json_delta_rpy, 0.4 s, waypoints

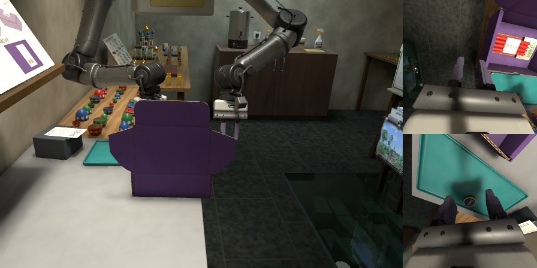R 379 -165 935, 1 0 -100, 43 -90 0, 60. L 561 33 960, 32 -11 -94, -32 -95 0, 26. Base. Camera 1389 -351 1340, -87 31 -38, 32 95 4

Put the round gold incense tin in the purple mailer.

{"right": {"position": {"x": -78.1, "y": -20.1, "z": -9.9}, "rotation": {"roll": 0.0, "pitch": 0.4, "yaw": -18.7}}, "left": {"position": {"x": 0.0, "y": -0.3, "z": 0.2}, "rotation": {"roll": 0.1, "pitch": 0.1, "yaw": 0.0}}}
